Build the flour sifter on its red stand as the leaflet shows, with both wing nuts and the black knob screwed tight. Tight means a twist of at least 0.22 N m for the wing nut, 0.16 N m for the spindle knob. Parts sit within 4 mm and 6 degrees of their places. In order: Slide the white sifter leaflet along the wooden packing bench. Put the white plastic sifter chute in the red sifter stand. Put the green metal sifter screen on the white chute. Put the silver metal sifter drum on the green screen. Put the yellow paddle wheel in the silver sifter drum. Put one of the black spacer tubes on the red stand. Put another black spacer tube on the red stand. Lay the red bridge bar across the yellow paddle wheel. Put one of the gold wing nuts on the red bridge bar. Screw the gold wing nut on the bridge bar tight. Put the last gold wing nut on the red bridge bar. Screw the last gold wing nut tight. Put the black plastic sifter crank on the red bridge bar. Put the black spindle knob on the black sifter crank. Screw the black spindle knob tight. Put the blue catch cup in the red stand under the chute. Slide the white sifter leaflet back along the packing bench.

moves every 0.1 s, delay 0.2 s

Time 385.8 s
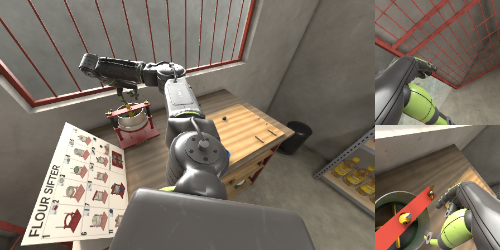C543 R429593398500600500566500575029t516516624i515578626m507543574r490540566l478539559e487550359 L398557156499600500600501502096t515512623i521394624m504394625r487393622l472396602e451554102 E419542

B508508442
B509509434
B509510429
B509511428
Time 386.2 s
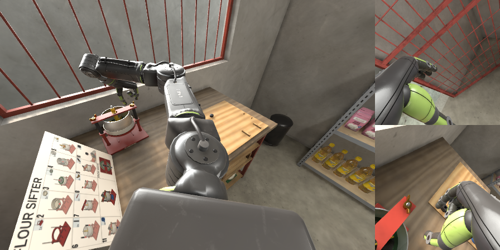C543 R429593398500600500566500575029t516516624i515578626m507543574r490540566l478539559e489550360 L398557156499600500600501502096t515512623i521394624m504394625r487393622l472396602e449554102 E419542

B510511429
B509510432
B508508440
B506507452
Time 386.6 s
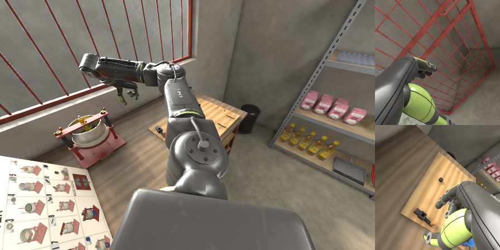C543 R429593398500600500566500575029t516516624i515578626m507543574r490540566l478539559e489550360 L398557156499600500600501502096t515512623i521394624m504394625r487393622l472396602e449554102 E419542

B505505466
B503503480
hold
hold
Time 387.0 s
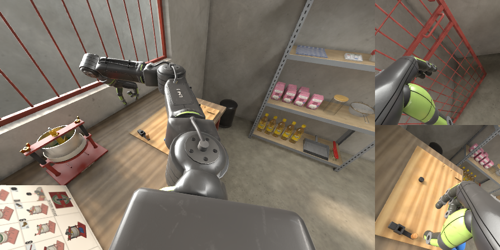C543 R429593398500600500566500575029t516516624i515578626m507543574r490540566l478539559e487550360 L399557156500600500600500502096t515512623i521394624m504394625r487393622l472396602e452554102 E419542

hold
hold
hold
hold
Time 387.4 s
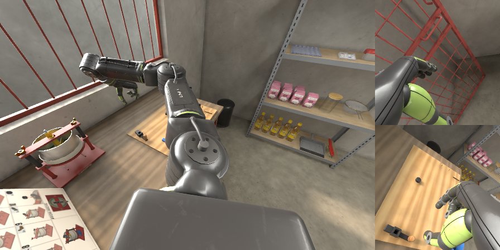C543 R429593398500600500566500575029t516516624i515578626m507543574r490540566l478539559e486550359 L399557156499600500600501502096t515512623i521394624m504394625r487393622l472396602e453554101 E419542

E514500
E541500
E572500
E590500
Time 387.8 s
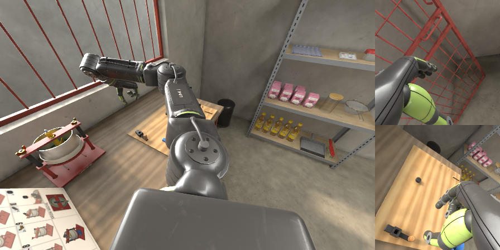C543 R434593400500600500568500574029t516516624i515578626m507543574r490540566l478539559e490550360 L396557158499600500600501500096t515512623i521394624m504394625r487393622l472396602e449554103 E420542

E587500
E561500
hold
hold
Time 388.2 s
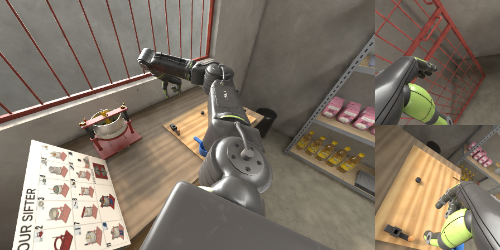C543 R490593412500600500587500549029t516516624i515578626m507543574r490540566l478539559e531550356 L380557193499600500595501469096t515512623i521394624m504394625r487393622l472396602e414554124 E438542

hold
hold
hold
hold
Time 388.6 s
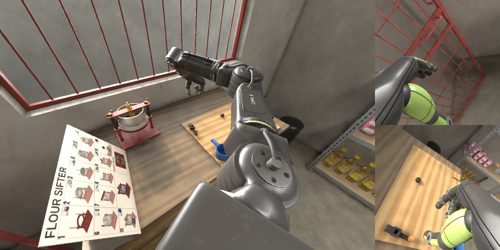C543 R511593411500600500592500539029t516516624i515578626m507543574r490540566l478539559e545550352 L377557207499600500591501459096t515512623i521394624m504394625r487393622l472396602e403554134 E444542

R501508498
R500520498
R500532498
R500540497
R501545497
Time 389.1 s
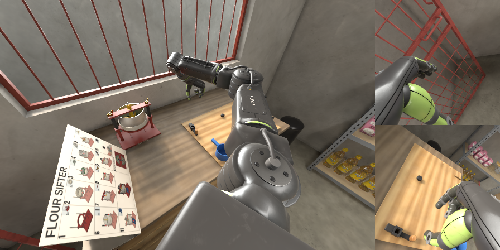C543 R511601411500600500592500539029t516516624i515578626m507543574r490540566l478539559e545552352 L377557207499600500591501459096t515512623i521394624m504394625r487393622l472396602e402554134 E444542

R500545497
R500545497
R500545497e493509501
R500545497500499500500
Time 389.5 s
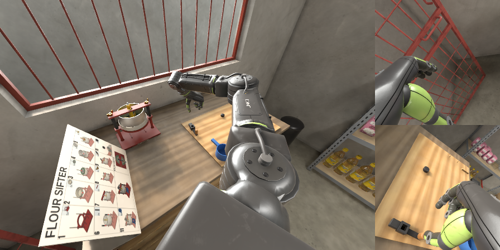C543 R511618411500600500592500539029t516516624i515578626m507543574r490540566l478539559e545556352 L377557207499600500591501459096t515512623i521394624m504394625r487393622l472396602e402554134 E444542

R500543497
R500535497
R500524498
R501511499
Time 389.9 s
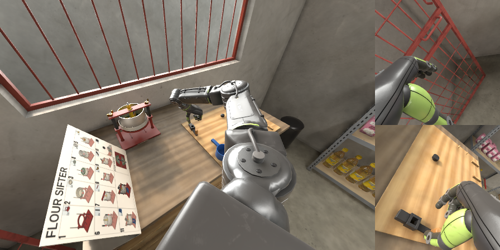C543 R510640410501600500592500540029t516516624i515578626m507543574r490540566l478539559e540563352 L377558207500600500591501458096t515512623i521394624m504394625r487393622l472396602e403554134 E444542

hold
R501498499
hold
R500499500
R498502503
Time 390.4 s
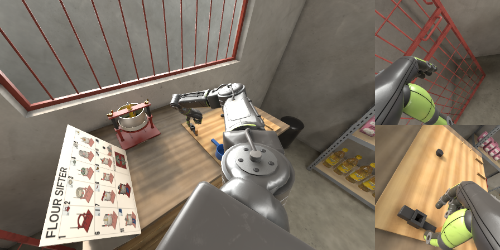C543 R511643410500600500592500540029t516516624i515578626m507543574r490540566l478539559e539564353 L377558207499600500591501459096t515512623i521394624m504394625r487393622l472396602e403554134 E444542

R496506506500499501500
R496512507
R497516506
R498517503
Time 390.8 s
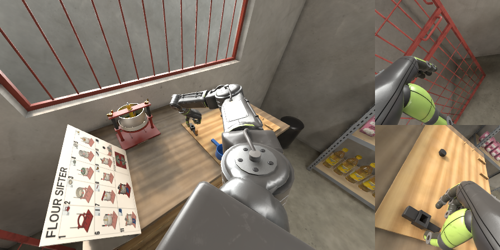C543 R509645412500600500591500541029t516516624i515578626m507543574r490540566l478539559e537565353 L377558207499600500591501459096t515512623i521394624m504394625r487393622l472396602e403554134 E444542

R499516500
R500511499
R501506499
R501502499
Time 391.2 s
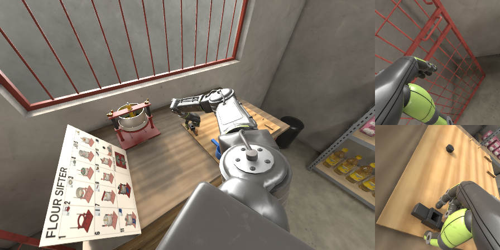C543 R509653413500600500591500541029t516516624i515578626m507543574r490540566l478539559e532569353 L377558207500600500591501458096t515512623i521394624m504394625r487393622l472396602e403554134 E444542

hold
hold
Rt500506500i500495500
hold
Ri500495500
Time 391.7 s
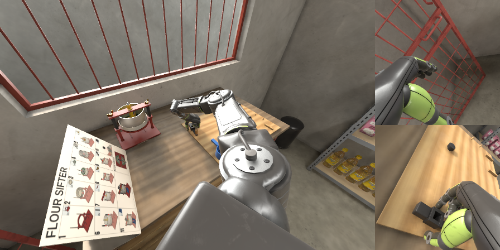C543 R509654413500600500591500541029t516516624i515578625m507543574r490540566l478539559e532570353 L377558207499600500591501459096t515512623i521394624m504394625r487393622l472396602e403554134 E444542

Rt500504500i500495500
Rt500504500i500495500
Rt499504500i500494500
Rt499504500i500494500
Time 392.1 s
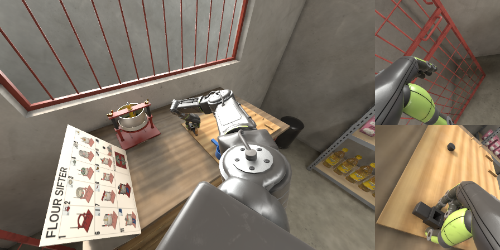C543 R509654413500600500591500541018t516524625i515571626m507543574r490540566l478539559e532570353 L377558207499600500591501459096t515512623i521394624m504394625r487393622l472396602e403554134 E444542

Rt500504500i500494500
Rt500505500i500494500
Rt500504499i500495499
Rt501510497i502489496m500500498r500500498l501500498
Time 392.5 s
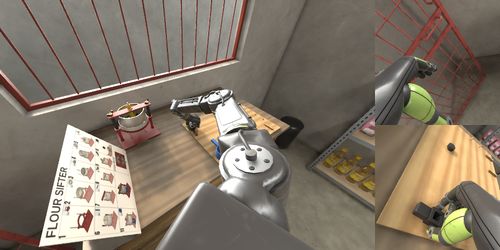C543 R509654413500600500591500541013t515527625i515567626m507543574r490540566l478539559e532570353 L377558207499600500591501459096t515512623i521394624m504394625r487393622l472396602e403554134 E444542

Rt502516495i503483494m500500497r500500497
Rt502518495i503483494m500500497l501500497
Rt501518495i502483495m500500497r500500497
Rm500500497r500500497l501500498
Rm500500497r500500497l500500498
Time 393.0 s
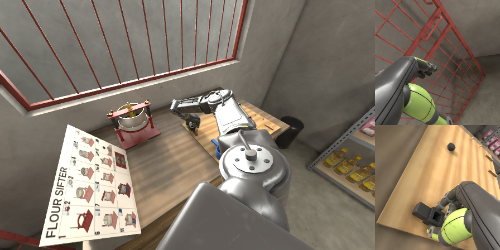C543 R509654413500600500591500541012t515527624i516565625m507543570r490540563l479539556e532570353 L377558207500600500591501458096t515512623i521394624m504394625r487393622l472396602e403554134 E444542

Rm500500497r500500497l500500498
R501493499
R500482499m500500497r500501497l500501498e506489501
R494469499500497500500e507482502
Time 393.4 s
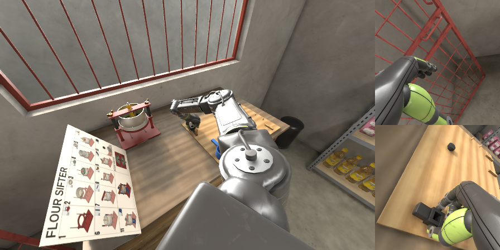C543 R509653413500600500591500541012t515527624i515565625m507543567r490540559l479540554e532570353 L377558207500600500591501458096t515512623i521394624m504394625r487393622l472396602e403554134 E444542

R483459497500493500500
R473454495500489500500m500501498r499501499l500501498
R467455494499487500500
R464456494499486500500
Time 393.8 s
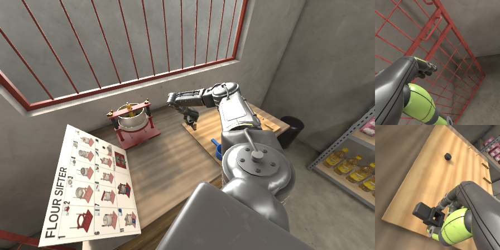C543 R502638412499600500587500549012t515527624i515565625m507544564r490541557l478541552e535562353 L377557207499600500591501459096t515512623i521394624m504394625r487393622l472396602e403554134 E444542

R463457494500486499500r500501499
R463457494500486500500
R465457494500486500500
R463456494500486500500e483483500
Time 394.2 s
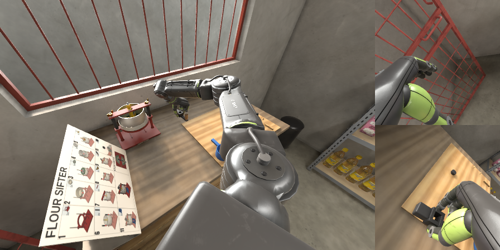C543 R486619410500600499575501566012t515527624i515565625m507544563r490542556l478541551e532557354 L377557207500600500591500459096t515512623i521394624m504394625r487393622l472396602e403554134 E444542

R461454494500485500500e478480500
R462458493500485500500
R466467494500487500500
R462476494500486500500
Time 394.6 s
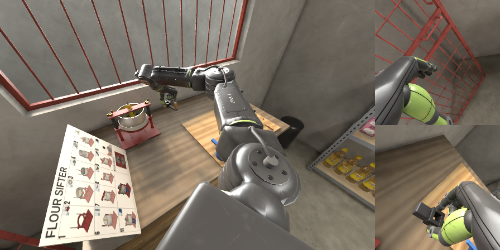C543 R470601408500600499558501581012t515527624i515565625m507544563r490542556l478541551e524549354 L377557206500600500591500459096t515512623i521394624m504394625r487393622l472396602e403554134 E444542

R451481492499481500500
R443485491500478500500 L501499499
R444489491500478500500
R444492491500478500500
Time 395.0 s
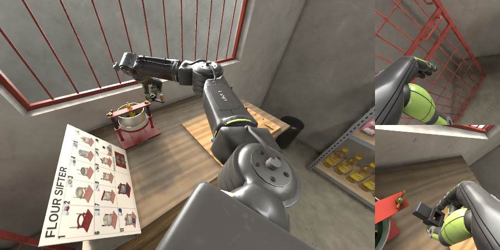C543 R449592405501600498535501594012t515527624i515565625m507544563r490542556l478541551e511546352 L377557206499600500591501459096t515512623i521394624m504394625r487393622l472396602e403554134 E444542

R443496490500478500500e459497486
R452500491500481500500
R471504495501488501500
R488505498501495501500
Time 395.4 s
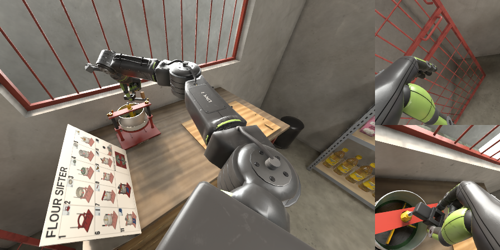C543 R426591402503600498504502600012t515527624i515565625m507544563r490542556l478541551e495545347 L378557206499600500591501458096t515512623i521394624m504394625r487393622l472396602e403554134 E444542

R498502500
hold
hold
hold
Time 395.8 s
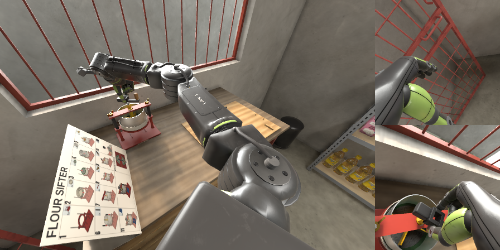C543 R422592401502600499500501600012t515527624i515565625m507544563r490542556l478541551e492546346 L378557206500600500591501459096t515512623i521394624m504394625r487393622l472396602e403554134 E444542

hold
hold
R502499500
R503499501
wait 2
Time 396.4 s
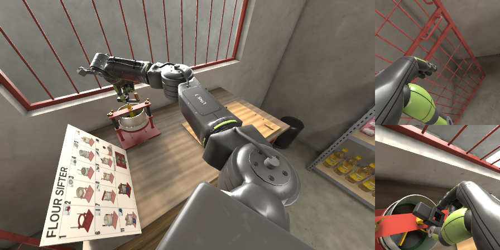C543 R422593402502600499500501600012t515527624i515565625m507544563r490542556l478541551e493546346 L378557206500600500591501458096t515512623i521394624m504394625r487393622l472396602e403554134 E444542

R501499499
R501500499500499500500
R500503502500498501500
R501507504501497501500
R501512503
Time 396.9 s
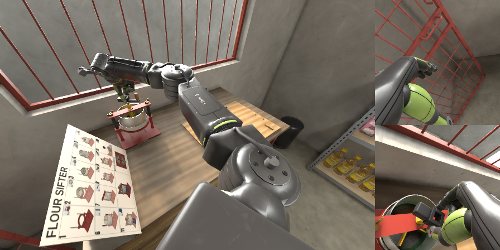C543 R422593402502600499499501600012t515527624i515565625m507544563r490542556l478541551e493547346 L378557206500600500591501459096t515512623i521394624m504394625r487393622l472396602e403554134 E444542

R501514501501499501500
R501509500
hold
hold
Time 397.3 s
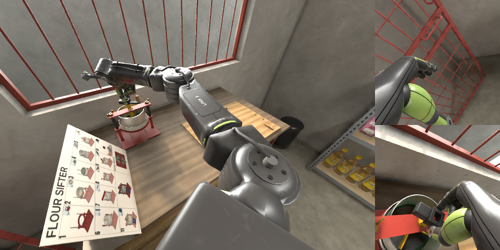C543 R422598403501600500497500600012t515527624i515565625m507544563r490542556l478541551e494549347 L378557206500600500591501459096t515512623i521394624m504394625r487393622l472396602e403554134 E444542

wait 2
R501500500
R502501500
hold
R502500500
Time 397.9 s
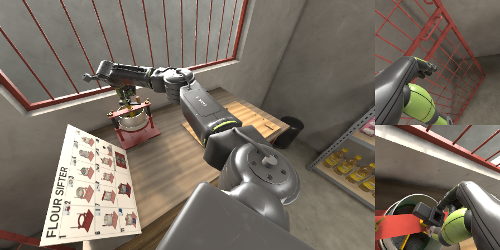C543 R422599403501600501496499600012t515527624i515565625m507544563r490542556l478541551e494550347 L378557206500600500591501459096t515512623i521394624m504394625r487393622l472396602e403554134 E444542

R501501500501499500500
R501502500501498500500
R501501499500500500500
R502501499500502500500
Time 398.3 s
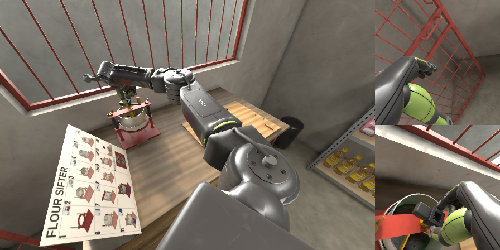C543 R422600404501600501495499600012t515527624i515565625m507544563r490542556l478541551e495550347 L378557206500600500591501459096t515512623i521394624m504394625r487393622l472396602e403554134 E444542

R502502499
R502503500500500500500
R501502500
hold
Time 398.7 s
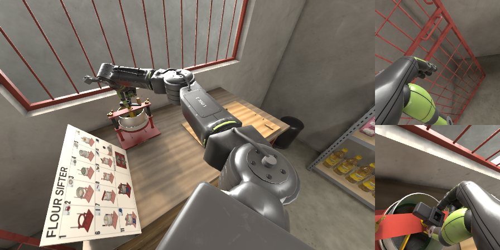C543 R422601403501600501497499600012t515528624i515565625m507544563r490542556l478541551e494551347 L378557206500600500591501459096t515512623i521394624m504394625r487393622l472396602e403554134 E444542

R501499499
hold
hold
R501504499
R501508499
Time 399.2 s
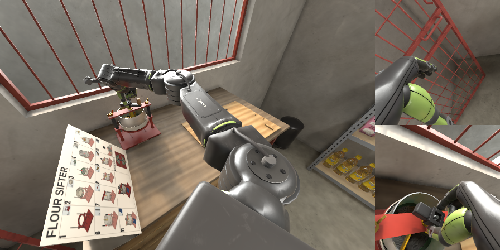C543 R422602403501600501496499600012t515528624i515565625m507544563r490542556l478541551e494551347 L378557206500600500591501458096t515512623i521394624m504394625r487393622l472396602e403554134 E444542

R501509499
R501506500t502513496i502487496
R502503500t501505499i501496499
Rt500499500i500501500
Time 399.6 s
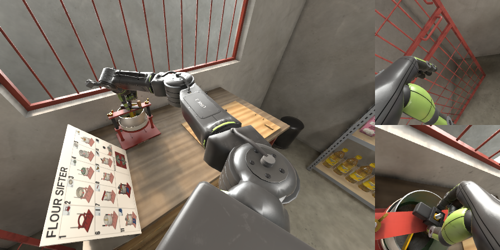C543 R422605403501600501496499600012t515528624i515565625m507544563r490542556l478541551e494553347 L378557206500600500591501459096t515512623i521394624m504394625r487393622l472396602e403554134 E444542

Rt500497500i500503500
Rt500495500i500504500
Rt500490500i500510500m500499505r500500503l500500503
Rt500493500i500507500m500500506r500499504l500499503
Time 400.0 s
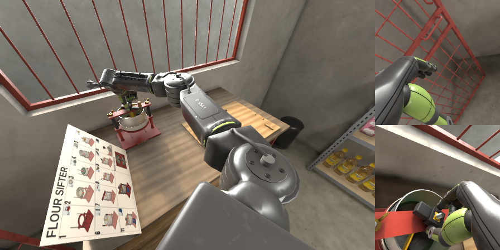C543 R422606403501600501496499600017t515524624i515568625m507544563r490542556l478541551e494553347 L378557206500600500591501459096t515512623i521394624m504394625r487393622l472396602e403554134 E444542

Rt500496500m499500506r500498507l501498506
R501499499m499500506r500500504l500499504
Rr500500503l500500503
Rt500501500m500500503r500500502l500500502
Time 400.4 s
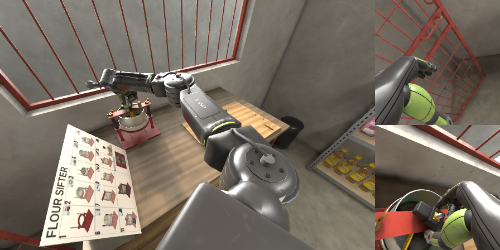C543 R422606403501600501497499600027t515518624i515575625m506544571r490541562l478540556e494553347 L378557206500600500591501459096t515512623i521394624m504394625r487393622l472396602e403554134 E444542

Rm500500502r500500502
Rr500500502
Rl501500501
Rr500499501
R501497500r500499501
R501489500
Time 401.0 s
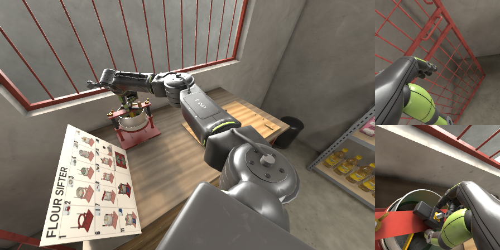C543 R422606403501600501496499600026t515518624i515576626m506543574r490541565l479540559e494553347 L378557206500600500591501458096t515512623i521394624m504394625r487393622l472396602e403554134 E444542

R501478499
R501465499e497484498
R502459500e496481497
R502472499e498485497
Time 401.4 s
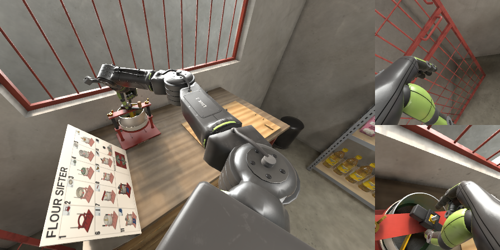C543 R422597403501600501497499600026t515518624i515576626m506543574r490540566l479540559e494549347 L378557206500600500591500459096t515512623i521394624m504394625r487393622l472396602e403554134 E444542

R501490499e497495498
hold
R501500500
hold
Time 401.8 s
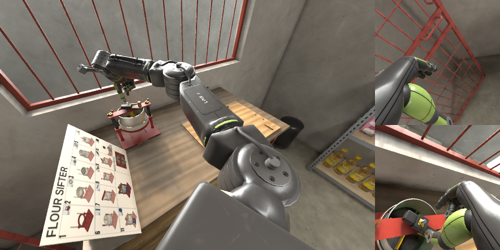C543 R422590403501600501496499600026t515518624i515576626m506543574r490540566l479540559e494546347 L377557206500600500591501458096t515512623i521394624m504394625r487393622l472396602e403554134 E444542

Rt500497501i501504501m500500504
Rt500487502i501514502m499504522
Rt500477500i504520500m498527543
Rt500475498i506522498m499552544
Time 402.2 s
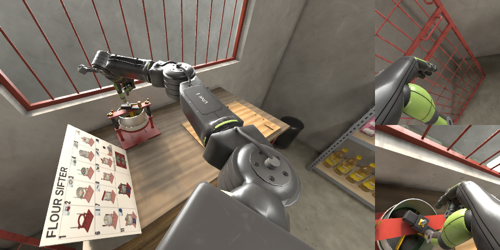C543 R422590403501600501496499600033t515514625i516582627m506543582r490540566l479540559e494545347 L378557206500600500591501459096t515512623i521394624m504394625r487393622l472396602e403554134 E444542

Rt500482497i505516497m500552526
Ri505510498m502538507
hold
hold
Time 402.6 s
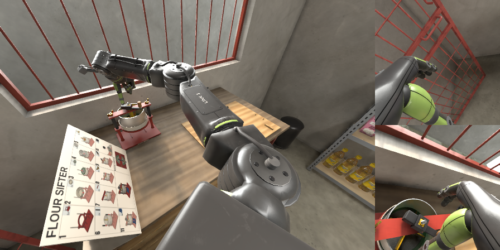C543 R422590403501600501496499600096t515489623i522605624m505599625r490540566l479540559e494545347 L378557206500600500591501459096t515512623i521394624m504394625r487393622l472396602e403554134 E444542

R512499503500497500500t500505501i500492501m500493500
R525499508500494500500t500511501i500488501m500488500
R541500515499490501500t500515501i500486500m500488500
R552501519499487501500t500513500i500488500m500488500
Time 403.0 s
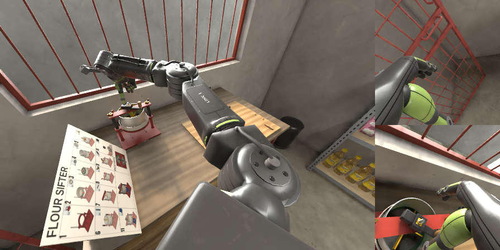C543 R427590405501600502492499600090t515494624i523598625m506598625r490540566l479540559e500546349 L378558206500600500591500458096t515512623i521394624m504394625r487393622l472396602e404554134 E444542

R555505520499487501500t500512500i500487500m500488500
R551509518499488500500t500513500i500487500m500488500
R540515514500490500500t500513500i500488500m500488500
R531521511500491500500t500503500i500499500m500499500e530508500
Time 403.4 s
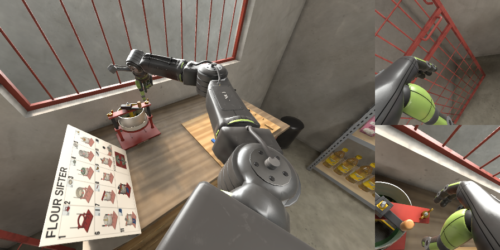C543 R448593413500600501474499597057t515510624i524581625m506583625r490540566l479540559e523549354 L377557206499600500591501459096t515512623i521394624m504394625r487393622l472396602e403554133 E444542

R527531509499492500500t501508499i500497500m500497499r500500498l500500499e524508499
R527538509499493500500t500502500i500498500m500497500r499500500l500499501
R526541508500494500500t500499500i500499500m500499500r500500501
R524539507500495501500t500505500i500496500m500496500r500500499l501500500
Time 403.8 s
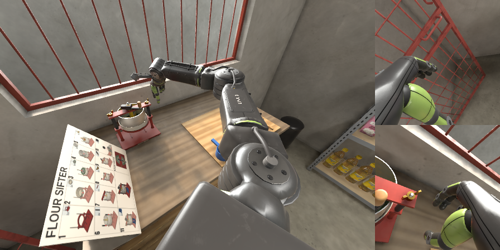C543 R461606418500600500462500593042t515519624i524576625m506577625r490540565l479539559e535553354 L377557206500600500591500459096t515512623i521394624m504394625r487393622l472396602e403554134 E444542

R522539507500495501500t500499500i501500500m501500500r501500500l500501500
R522538507500495500500t500507499i500497499m500497499r500500499l500500499
R521537506500495500500t500499500i500501500m500499500r500500501l500500501
R521538506500495500500
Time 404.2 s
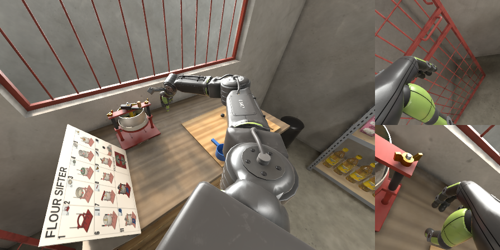C543 R470623421500600500455500589039t515520624i524574625m507575625r490540566l479539559e540559353 L377557206499600500591501458096t515512623i521394624m504394625r487393622l472396602e403554134 E444542

R521539507500495500500
R520536506500495501500
R517529505500496501500
R512520503500497500500
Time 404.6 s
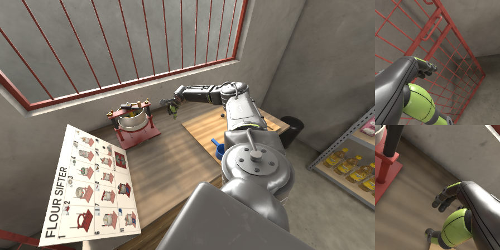C543 R479640424500600500448500585039t515520624i524574625m506574625r490540566l479539560e541564352 L377557206499600500591501458096t515512623i521394624m504394625r487393622l472396602e403554134 E444542

R506510501
hold
hold
hold
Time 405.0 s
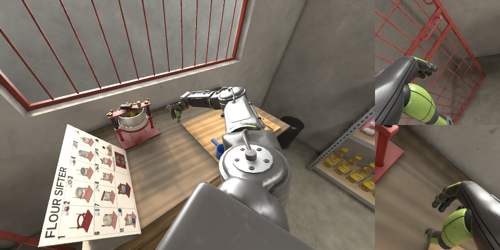C543 R483646425500600500446500584039t515520624i524574625m506574625r490540566l479539560e540567352 L377557206499600500591501459096t515512623i521394624m504394625r487393622l472396602e403554134 E444542

hold
hold
R499498498
hold
hold
